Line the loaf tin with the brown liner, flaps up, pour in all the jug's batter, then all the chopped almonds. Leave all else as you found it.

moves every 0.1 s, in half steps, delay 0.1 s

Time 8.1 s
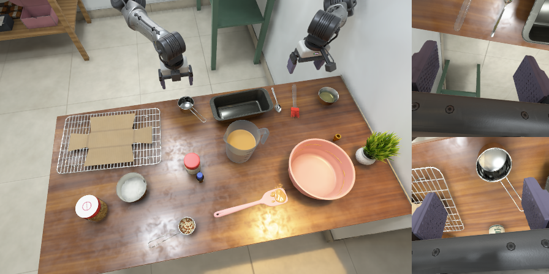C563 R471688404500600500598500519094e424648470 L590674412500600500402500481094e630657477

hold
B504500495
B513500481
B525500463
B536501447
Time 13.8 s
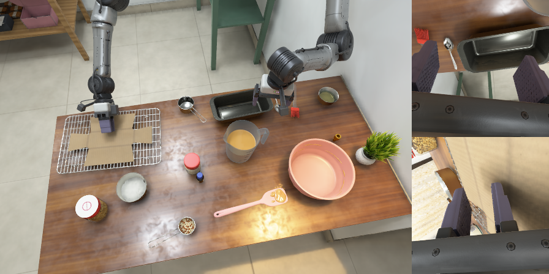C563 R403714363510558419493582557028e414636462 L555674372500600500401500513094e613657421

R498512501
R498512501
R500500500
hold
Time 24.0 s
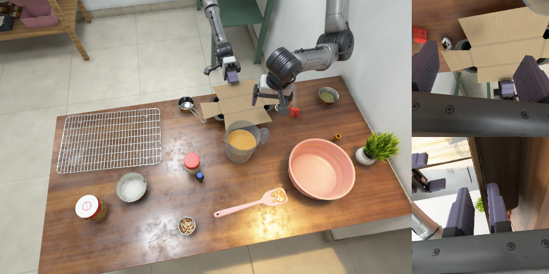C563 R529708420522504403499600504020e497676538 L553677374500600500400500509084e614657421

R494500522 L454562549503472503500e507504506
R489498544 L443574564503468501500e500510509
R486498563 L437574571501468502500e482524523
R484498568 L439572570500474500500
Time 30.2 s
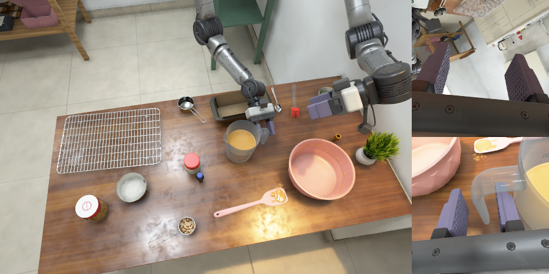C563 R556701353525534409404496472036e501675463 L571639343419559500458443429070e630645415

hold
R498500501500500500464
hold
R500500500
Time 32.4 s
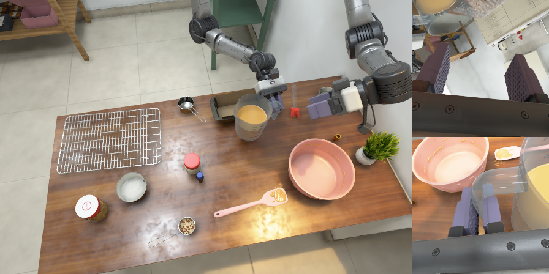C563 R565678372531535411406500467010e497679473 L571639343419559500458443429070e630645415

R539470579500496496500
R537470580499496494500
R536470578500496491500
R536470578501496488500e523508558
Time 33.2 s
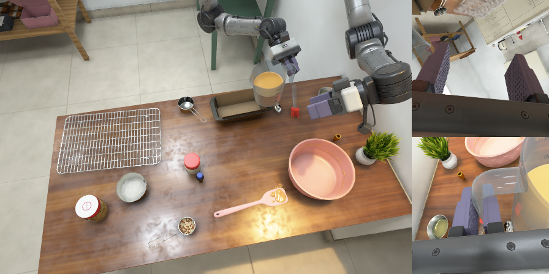C563 R580667404543533416410523463010e506682497 L571639343419559501458443429070e630645415

R519482538506500480500
R511488521504500485500
R505492511503500492500
R502494504
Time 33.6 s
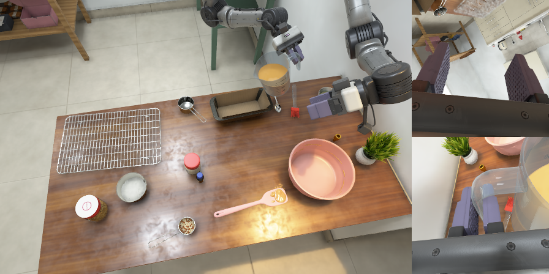C563 R584665412548531418415539465010e508682503 L571639343419559500458443429070e630645415

hold
hold
R500496500495500504500
hold
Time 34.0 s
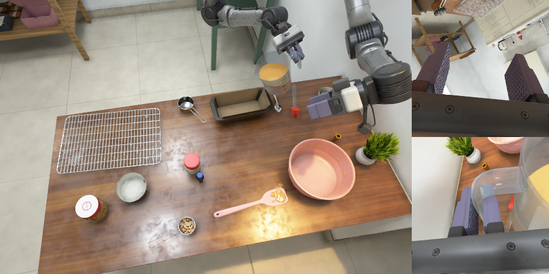C563 R584664412548531418415539465010e508682503 L571639343419559500458443429070e630645415

R497494499500500500500
R497490497503500492500
R494484496504500485500
R491482495506500480500
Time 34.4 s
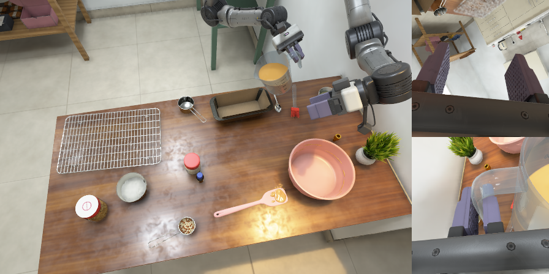C563 R583663412551530419418546466010e507682503 L571639343419559500458443429070e630645415

R487482495509500476500e498500505
R486482493509500476500
R487484495508500479500
R486486493506500484500
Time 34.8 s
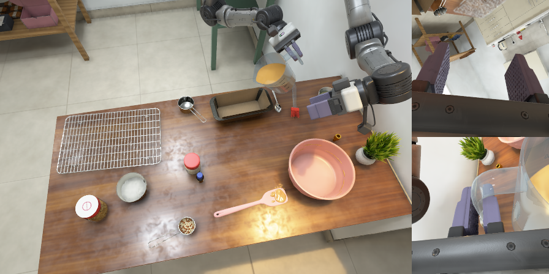C563 R580660411556526422430565471010e506682503 L571639343419559500458443429070e630645415

R486488493504500485500
R486492493505502487500
R487494495505502487500
R487492495505500487500
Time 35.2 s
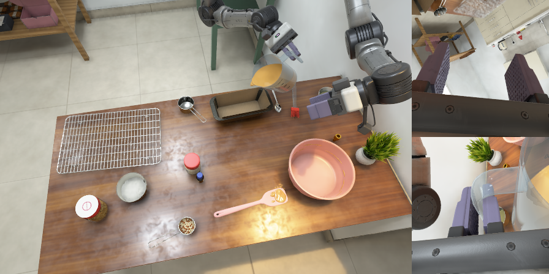C563 R578659410558523422436573474010e504683503 L571639343419559500458443429070e630645415

R487492495504500485500
R486492493504500485500
R486494493505500487500
R486494493505500487500
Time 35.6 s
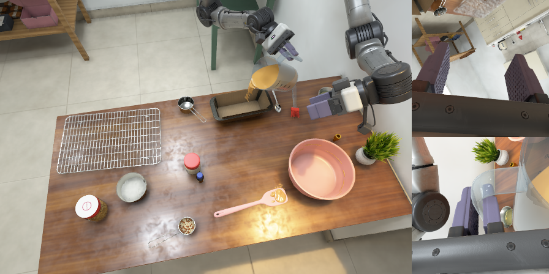C563 R575658409561520424446581477010e502683503 L571639343419559500458443429070e630645415

R483494492505500487500
R483494492504502485500
R483494492505502487500e493502505
R484496494505500487500e493502503
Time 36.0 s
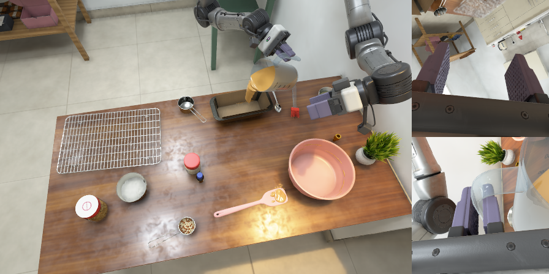C563 R572657407563516424455587481010e500683503 L571639343419559500458443429070e630645415

R482496493504500485500
R481494491504500485500
R481494491507500486500
R481496491507500486500
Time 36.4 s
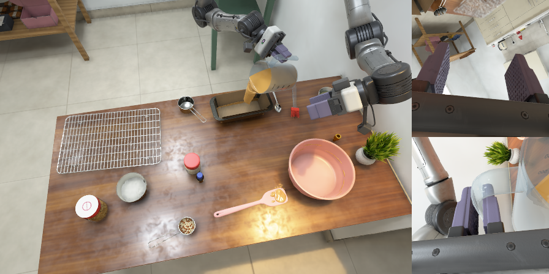C563 R568656406565513425465592485010e497684502 L571639343419559500458443429070e630645415

R481498491506500484500
R481496491504500485500
R481494491504502485500
R479492492506502484500
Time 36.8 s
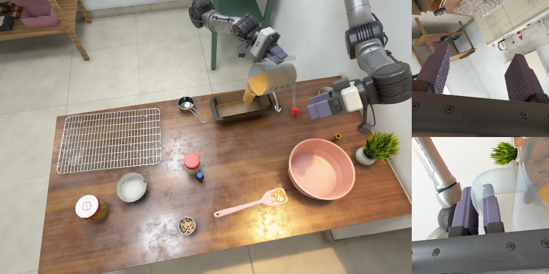C563 R564656404566509425475596489010e493684502 L571639343419559500458443429070e630645415

R479494492506500484500 L500500500
R478494490506500484500
R477494488507500486500
R478496490507500486500
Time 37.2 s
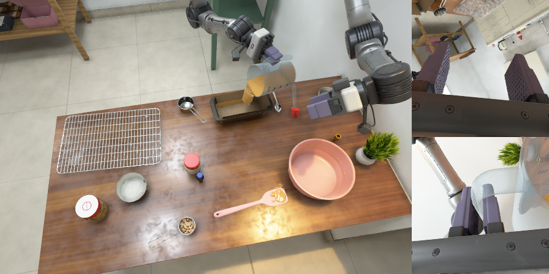C563 R559655402567505426487599495010e490684501 L571639343419559500458443429070e630645415

R479496492504500485500
R478496490506500484500e487500501
R478496490506500484500
R478496490506500484500
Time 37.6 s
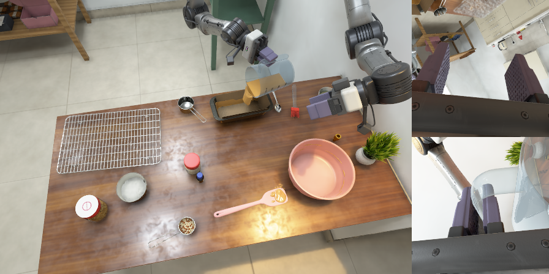C563 R555654400567501426498600499010e486684500 L571639343419559500458443429070e630645415

R476496491506502484500
R474494490508500483500
R474496490507500482500
R470496487508500479500
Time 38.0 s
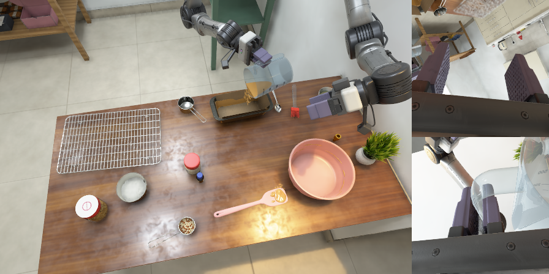C563 R550653398567496426510599504010e482684499 L571639343419559500458443429070e630645415

R465498485509500476500
R463498486509500476500
R462500484511502475500
R462502484510502474500
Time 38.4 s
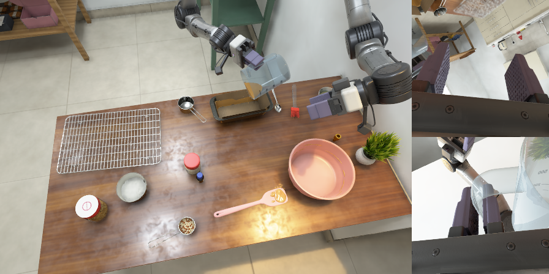C563 R542653395565490425526596511010e475684498 L571639343419559500458443429070e630645415

R462506484510500474500e462494493
R460508483510500474500e457492491
R460508485510500474500e451490489
R463510486509500476500e448488486
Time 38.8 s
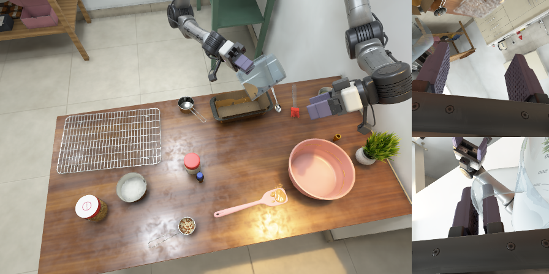C563 R533655391562483424546587518010e466682496 L571639343419559500458443429070e630645415

R471510489509500481500e452488484
R478508490506500484500e461488486
R489504494e480492494
Re493498499
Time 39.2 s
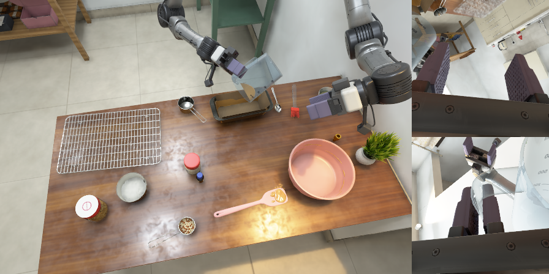C563 R529656390561480423554582521010e458680493 L571639343419559500458443429070e630645415

R500500500502500499500
hold
hold
hold
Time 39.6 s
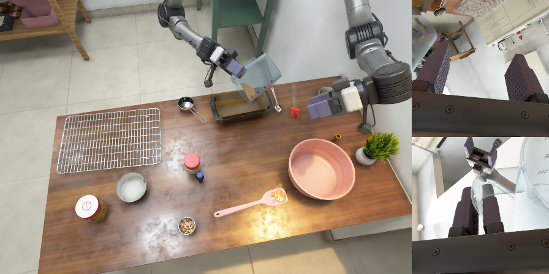C563 R529656390561481423554581522010e459680494 L571639343419559500458443429070e630645415

hold
hold
hold
hold
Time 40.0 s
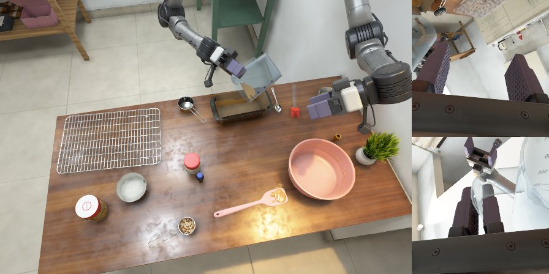C563 R529656390561481423554582522010e459680494 L571639343419559500458443429070e630645415

hold
hold
hold
hold
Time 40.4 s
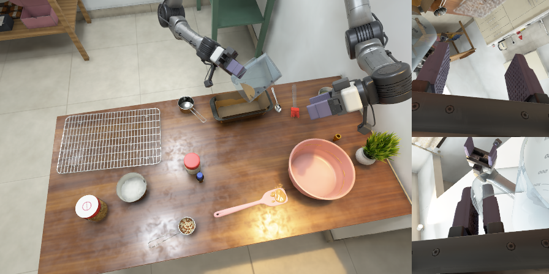C563 R529656390561481423554582522010e459680494 L571639343419559500458443429070e630645415

hold
hold
hold
hold
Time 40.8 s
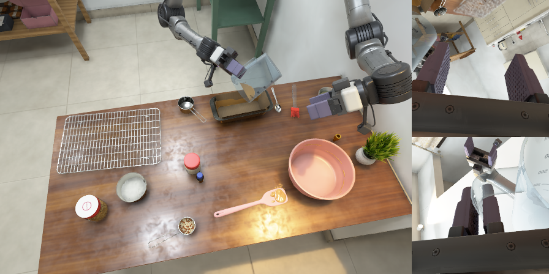C563 R529656390561481423554582522010e459680494 L571639343419559500458443429070e630645415

hold
R508496503497500503500e507502501
R518492507496500511500e526508508
R537488514492500521500e556516517
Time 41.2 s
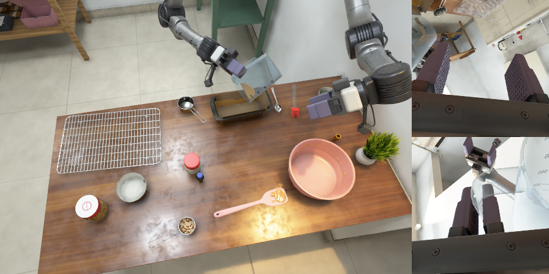C563 R532655391562483424549585520010e461681494 L571639343419559500458443429070e630645415

R553484521486500532500e576518523
R569486529482500543500e588516522
R583490534479500551500e587512519
R590500535477500556500e582508517
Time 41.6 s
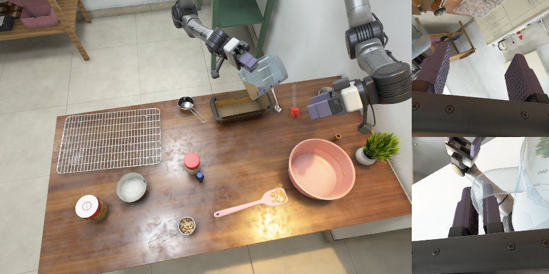C563 R547653397566494425517598507010e478684499 L571639343419559500458443429070e630645415

R590508537476498559500e574502515
R589514538474498560500
R585516535476498559500
R581514534476498561500
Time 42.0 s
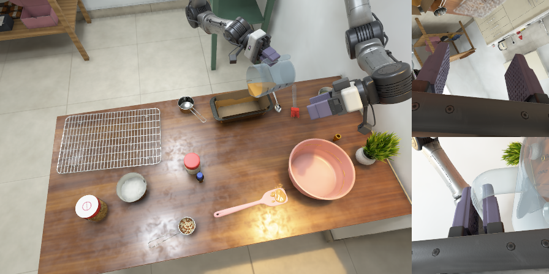C563 R563656403566507425479597491010e493684502 L571639343419559500458443429070e630645415

R575510531475500561500e564494511
R567510527474500560500e559492511
R560512526476498559500e549492507
R548518520476498559500
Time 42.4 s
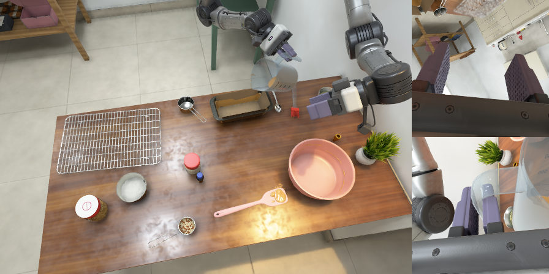C563 R577658409560522423440576475010e505683504 L571639343419559500458443429070e630645415

R538524516476500559500
R526528510477500556500
R515528500479498551500e495500474
R493528470480500548500e472504440
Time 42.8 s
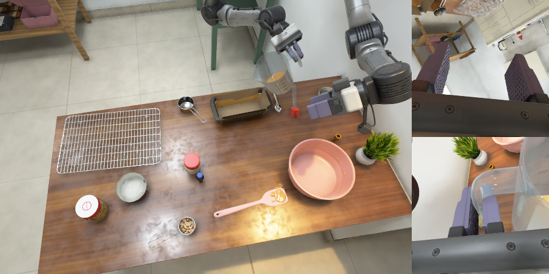C563 R583664412549530419416541465009e507682502 L571639344419559500458443429070e630645415

R473526440483502545500e465504421
R459528411485502540500e465500415
R455532397487502534500
R450536391490504526500
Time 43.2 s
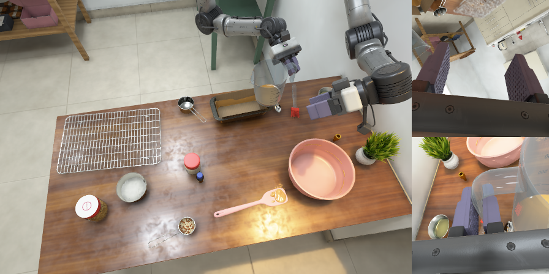C563 R576670395539534414408511463009e500682485 L571639343419559500458443429070e630645415

R447534390493506518500
R447534390495506513500e479484433
R449536394497506512500
R453538403497506508500
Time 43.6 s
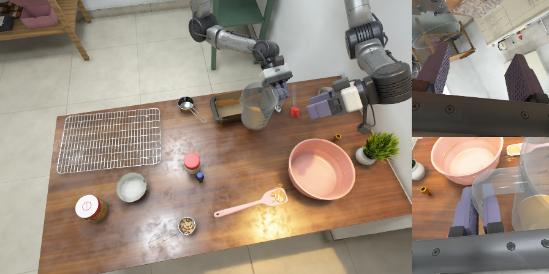C563 R566678372532534411406499466010e495679470 L571639343419559500458443429070e630645415

R457540412498508505500
R463548427499506503500
R472552442499506503500
R480558461
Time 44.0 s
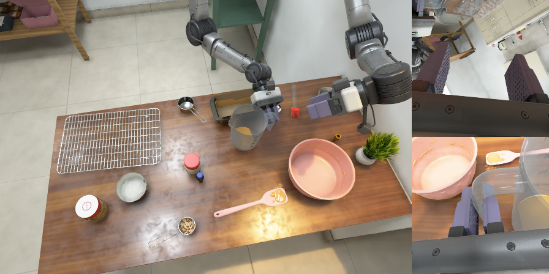C563 R558687356527534410405496470010e494675461 L571639343419559500458443429070e630645415

R490556478e524496500
R494552492e526500508
R499544498500502500500e521502508
R499532498
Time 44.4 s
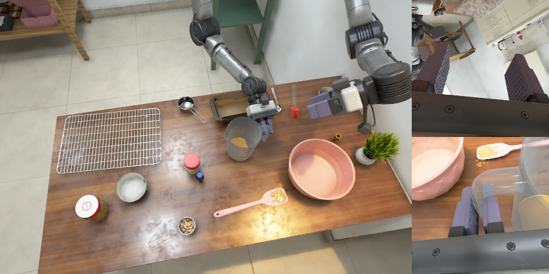C563 R556698353526534409404497471009e498675462 L571639343419559500458443429070e630645415

R499520498
R500510500
R500504500501500502526
hold
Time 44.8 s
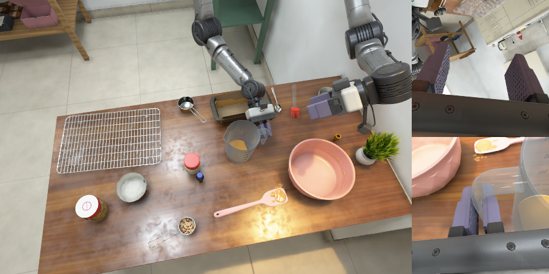C563 R556701353526534409404496472010e499675462 L571639343419559500458443429070e630645415

R500500500
hold
hold
hold
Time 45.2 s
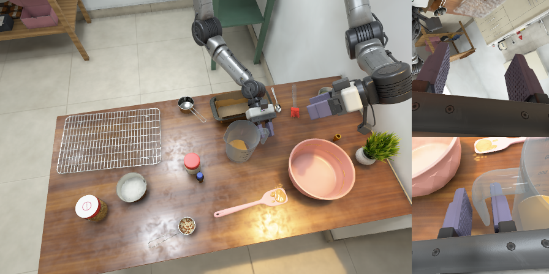C563 R556701353525534409404496472035e499675462 L571639343419559500458443429070e630645415

hold
hold
hold
hold
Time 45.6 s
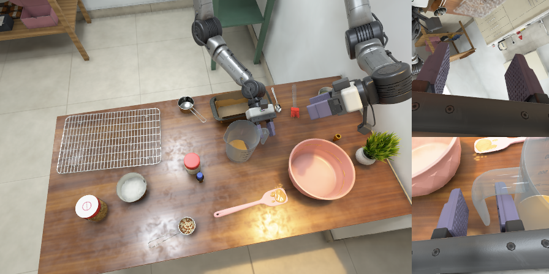C563 R556701353525534409404496472035e499675462 L571639343419559500458443429070e630645415

R496496511
R492490526
R486486543
R484482553
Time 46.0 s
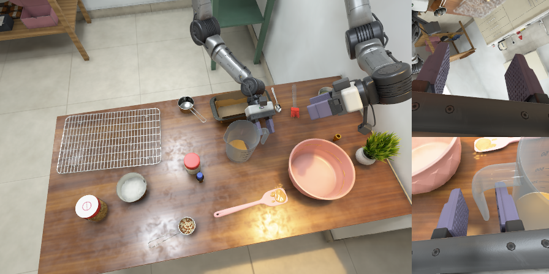C563 R555699357525534409404496472035e495677466 L571639343419559500458443429070e630645415

R481478556500502500500
R474474555501504497500
R451470548506508493500e461516550
R423468538509514490500
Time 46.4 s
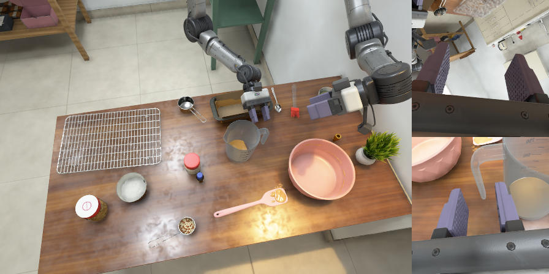C563 R548694369523535409403499475035e488681475 L572639343419559500458443429070e630645415

R409472527507514490500
R411478517504512494500
R434488509
R458496503498502501500
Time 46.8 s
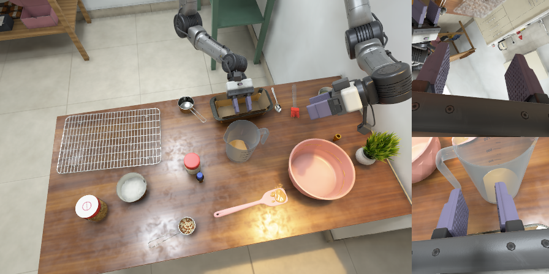C563 R531689373518537409402504482035e476682481 L571639343419559500458443429070e630645415

R480502500
hold
hold
hold
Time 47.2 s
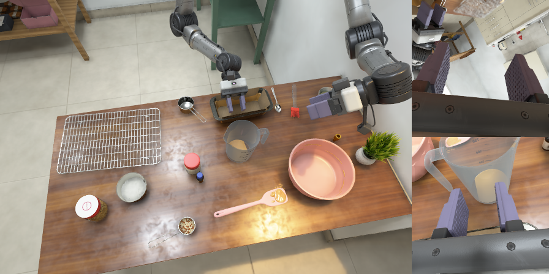C563 R529689373518537409402503482035e474681482 L571639343419559500458443429070e630645415

R500494500 L500496500
R500482500e503484503 L500482500e502482499
R500464500e503466503 L500464500e502464499
R502452499e503454501 L502450499e500452500
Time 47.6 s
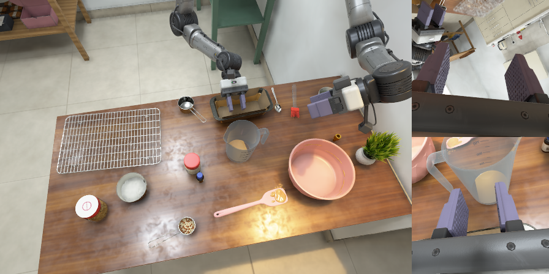C563 R529685373518537409402503482035e474678482 L571635343419559500458443429070e630641415

R502452499e499454498 L500452500e500454500
R500458500e500456500 L498458501e500456500
R500470500e502464504 L500472500e499466503
L500488500e499484503
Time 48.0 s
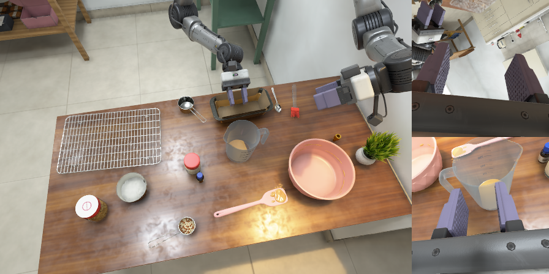C563 R529677373518537409402503482035e474669482 L571627343419559500458443429070e630632415

L500498500
hold
hold
hold
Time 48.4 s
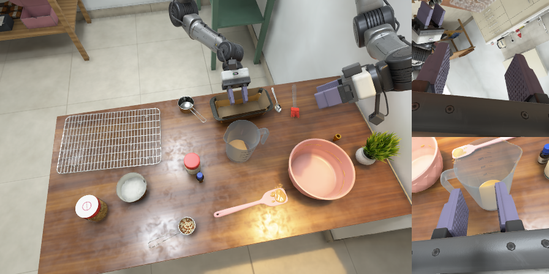C563 R529676373518537409402503482035e474669482 L571627343419559500458443429070e630632415

B500501499
B503501493
B508502483
B513505470
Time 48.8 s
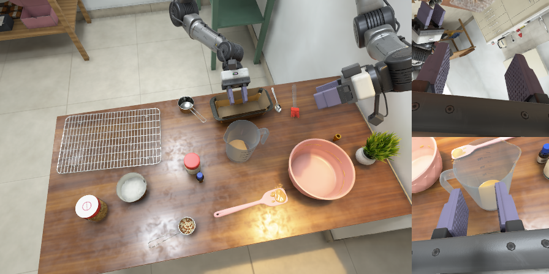C563 R527677373516537408401503484035e474669482 L568627342419559502456443430070e628632412

B518507459
R502500499 B523508449
B527511441
B531514433
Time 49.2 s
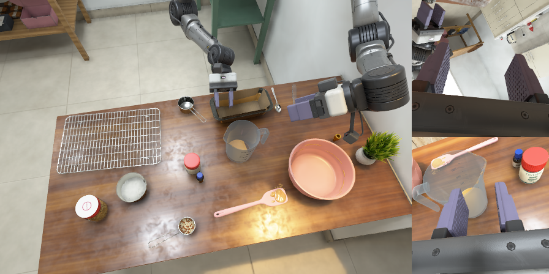C563 R510677367503537407400503498035e474669483 L547627331420559513447443437070e617632392

B533517427
B534520422
B534523419
B534525418
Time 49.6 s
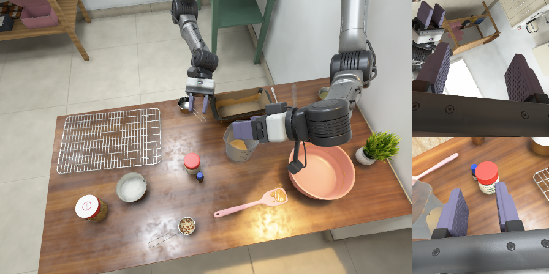C563 R486676362482537409402503520035e476669484 L515626319425559531435443450070e596632363

B532527418
B530528420
B526528424
B523527429
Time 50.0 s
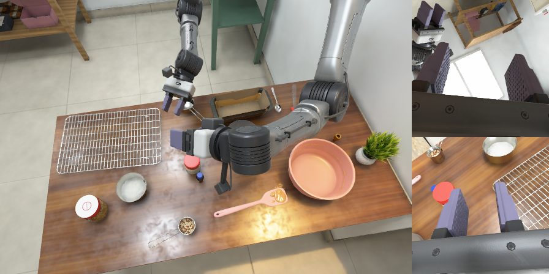C563 R465676363462537415409503542035e483669484 L482626314435559547425443467070e571632339

B519525435
B515523443
B511519452
B509515463
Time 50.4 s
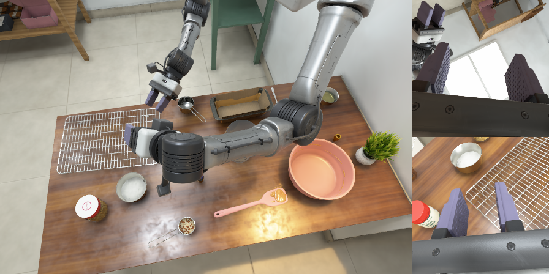C563 R452676368448537423418503557035e490669484 L461626317444559557420443480070e553632326

B506511474
B503506485
hold
hold
